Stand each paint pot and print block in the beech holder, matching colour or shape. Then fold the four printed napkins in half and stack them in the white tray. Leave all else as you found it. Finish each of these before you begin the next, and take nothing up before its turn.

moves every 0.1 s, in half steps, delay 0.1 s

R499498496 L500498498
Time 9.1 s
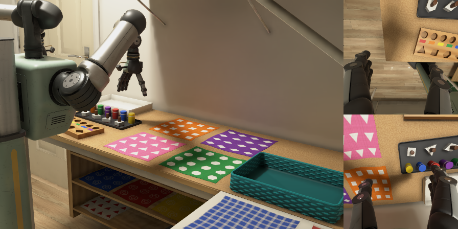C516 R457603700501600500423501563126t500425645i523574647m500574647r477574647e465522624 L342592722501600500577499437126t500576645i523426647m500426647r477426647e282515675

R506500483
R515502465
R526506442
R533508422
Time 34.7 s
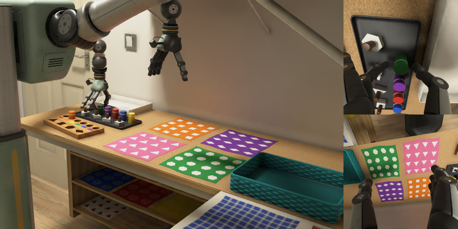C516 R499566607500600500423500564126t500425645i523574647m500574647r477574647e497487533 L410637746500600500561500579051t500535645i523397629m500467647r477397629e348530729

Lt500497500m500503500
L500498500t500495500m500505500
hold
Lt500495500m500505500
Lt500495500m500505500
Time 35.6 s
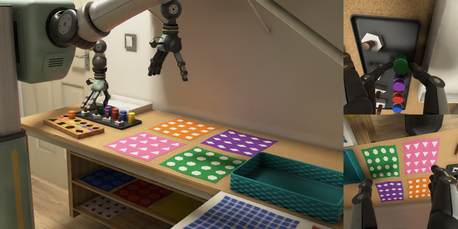C516 R499566607500600500423500564126t500425645i523574647m500574647r477574647e497487533 L411637746500600500561500579033t500527645i523397629m500476647r477397629e348530729

Lt500498500m500502500
Lt500497499i500501501m500505498
Lt500494498i500503503m500510497r500503503
Lt500492497i500507506m500513495r500507506
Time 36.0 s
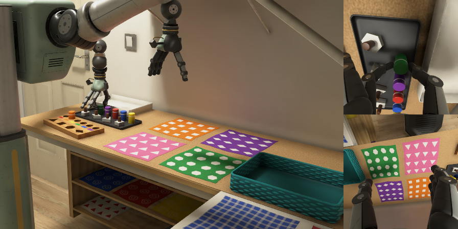C516 R499566607500600500423500564126t500425645i523574647m500574647r477574647e497487533 L411637746500600500561500579029t500524645i523397629m500478647r477397629e348530729

Li500507506r500507506
Lt500491498i500507506m500513496r500507505
Li500507505r500507505
Li500506504r500507505
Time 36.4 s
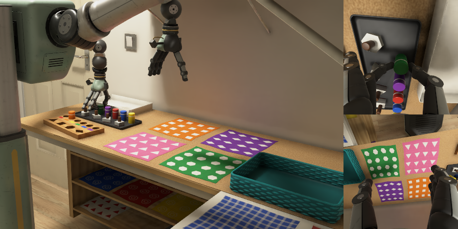C516 R499566607500600500423500564126t500425645i523574647m500574647r477574647e497487533 L411637746500600500561500579027t500524645i523405636m500479646r477406636e348530729

Li500505503r500507504
L498496498i500505503r500506504
L498482498t500492497i500506503r500505503
L498464498i500506503r500505502
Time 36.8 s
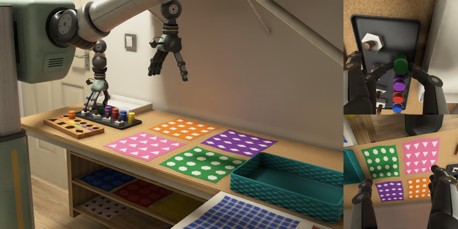C516 R499566607500600500423500564126t500425645i523574647m500574647r477574647e497487533 L410637746500600500561500579027t500523645i523413641m500479646r477414641e348529729

L498444498i500505503r500502501
L497432494i500505503r500503501
L493438477i500504502r500504502
L490456457
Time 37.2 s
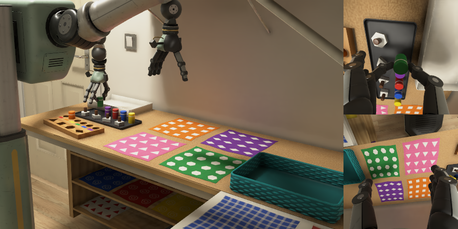C516 R499566607500600500423500564126t500425645i523574647m500574647r477574647e497487533 L410624745500600500561500579027t500523645i523419644m500479646r477418643e345524729

L487476441500502500500
L488490431e494484499
L485498427e500476498
L485498427i500501500r500501500e498484500
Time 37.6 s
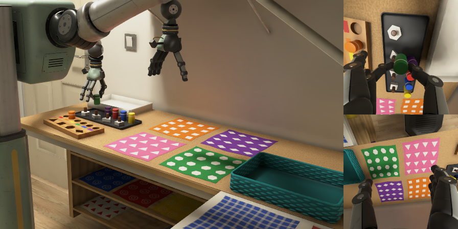C516 R499566607500600500423500564126t500425645i523574647m500574647r477574647e497488533 L408620731500600500562500579027t500523645i523421645m500479646r477421645e341520729

L483498428500502500500
L485500427
L483502428498502500500
L485498427
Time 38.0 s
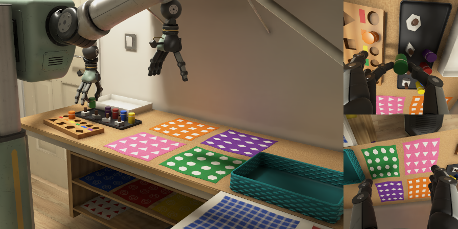C516 R499566607500600500423500564126t500425645i523574647m500574647r477574647e497487534 L406620715500600500563500578027t500523645i523422645m500479646r477422645e340518729

L485498427
L485500427500502500500
L486506429
L484514434e530508496
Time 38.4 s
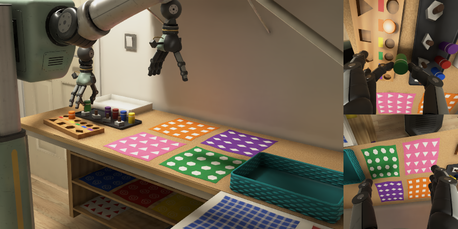C516 R499566607500600500423500564126t500425645i523574647m500574647r477574647e497487534 L403620699500600500564500577027t500523645i523422645m500479646r477422645e343520729

L485530452
L488542473
L490538487
L491528493
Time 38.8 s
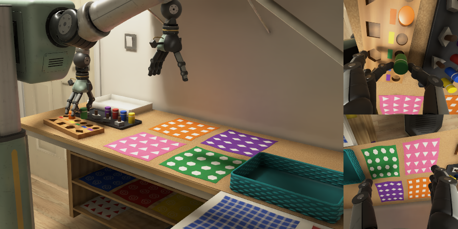C516 R500566607500600500423500564126t500425645i523574647m500574647r477574647e497487534 L401628690500600500564500577027t500523645i523422645m500479646r477422645e347524729

L495514497
hold
L498498498
hold
hold
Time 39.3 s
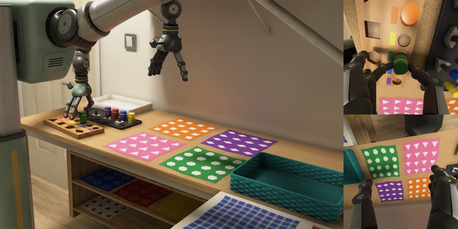C516 R499566607500600500423500564126t500425645i523574647m500574647r477574647e497487534 L400631690500600500564500577027t500523645i523422645m500479646r477422645e348527729

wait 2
L498502500
L500504500
L500506500
L498508500
L498510498
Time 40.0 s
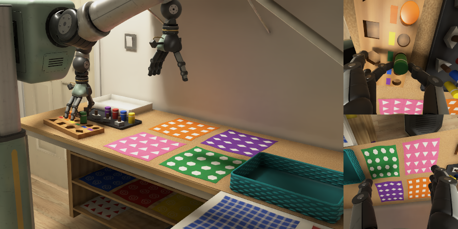C516 R499566607500600500423500564126t500425645i523574647m500574647r477574647e497487534 L400632690500600500564500577027t500523645i523422645m500479646r477422645e348527729

L498510498
L498508500
L498508500
L498508498
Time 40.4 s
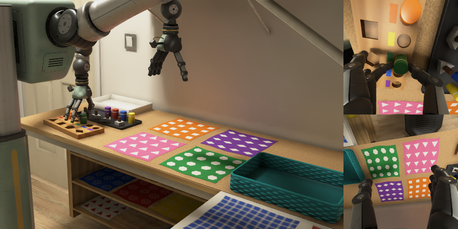C516 R499566607500600500423500564126t500425645i523574647m500574647r477574647e497487534 L400634690500600500564500577027t500523645i523422645m500479646r477422645e348529729

L498508498
hold
L498502498
hold
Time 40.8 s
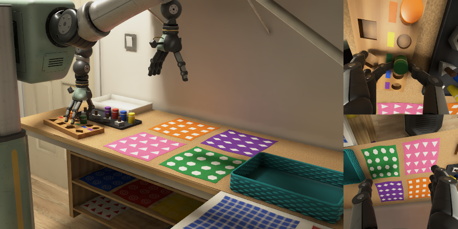C516 R499566607500600500423500564126t500425645i523574647m500574647r477574647e497487534 L400636690500600500564500577027t500523645i523422645m500479646r477422645e348530729

hold
L498500500t500494498m500510497
Lt500498499m500503499
Lt500501500m500499500
hold
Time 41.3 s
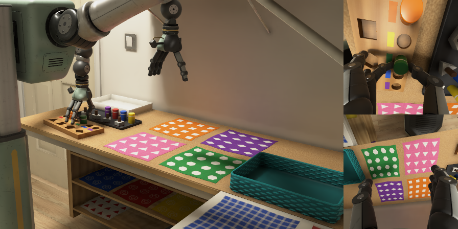C516 R499566607500600500423500564126t500425645i523574647m500574647r477574647e497487534 L400636690500600500564500577029t500524645i523422645m500478646r477422645e349530729

Lt500501500m500499500
Lt500501500
Lt500503500m500497500
Lt500507500i500492496m500493500r500492496
Lt500510500i500484491m500490500r500484491
Lt500508500i500483490r500484490
Li500485490r500485490
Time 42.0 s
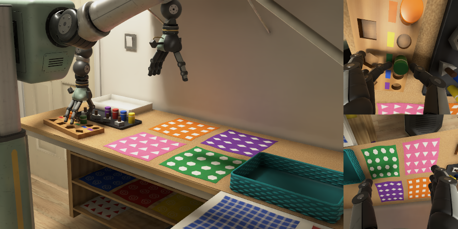C516 R499566607500600500423500564126t500425645i523574647m500574647r477574647e497487534 L400636690500600500564500577042t500531645i523415641m500471647r477415641e349530729

Li500490492r500490493
Li500494495r500493495
Li500496497
hold
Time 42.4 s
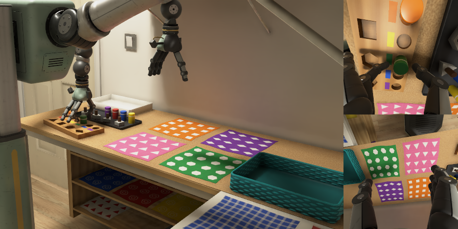C516 R499566607500600500423500564126t500425645i523574647m500574647r477574647e497487534 L400636690500600500564500577051t500535645i523400631m500466646r477399631e349530729

Li500499499r500498498
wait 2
L498482498
L498464502
L502450512500502500500
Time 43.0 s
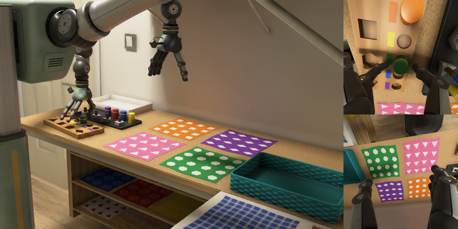C516 R499566607500600500423500564126t500425645i523574647m500574647r477574647e497487534 L400635690500600500564500577051t500535645i523398629m500466646r477399631e348529729

L510450525500504500500
L520466544500506500500e494468501
L525488559500506500500
L530498566500506500500
